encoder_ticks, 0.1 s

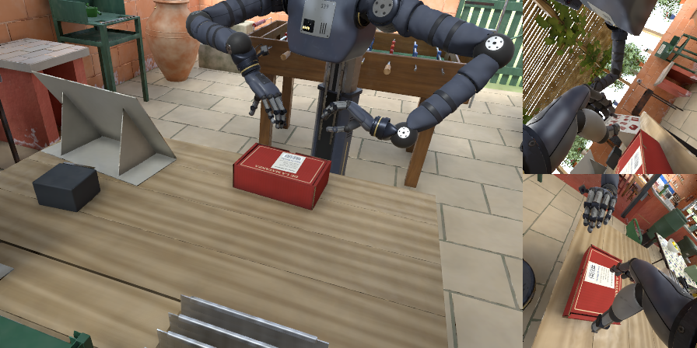R joints 73 18 -84 93 -93 57 156, 459 87 974, 1 0 -100, -7 100 0, 96, tips 15 -12 123, 21 105 124, 4 106 126, -13 106 122, -27 101 104. L joints 21 83 -72 108 11 62 11, 331 224 964, 40 -77 -49, 19 59 -78, 21, tips 15 -29 124, 21 -65 125, 4 -65 125, -12 -65 121, -27 -67 110. Torso joints 759. Base. Camera 1283 764 1422, -66 -55 -52, -66 75 5
2877,2256,1092,3111,996,2692,3825,96,15,-12,123,21,105,124,4,106,126,-13,106,122,-27,101,104,2291,2990,1234,3272,2173,2754,2178,21,15,-29,124,21,-65,125,4,-65,125,-12,-65,121,-27,-67,110,759,0,0,2048

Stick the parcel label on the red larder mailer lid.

2886,2276,1104,3116,1017,2709,3809,96,15,-12,123,21,105,124,4,107,126,-13,106,121,-28,104,102,2291,2989,1234,3270,2172,2755,2178,22,15,-28,124,21,-65,125,4,-65,125,-12,-65,121,-27,-67,109,759,0,0,2048
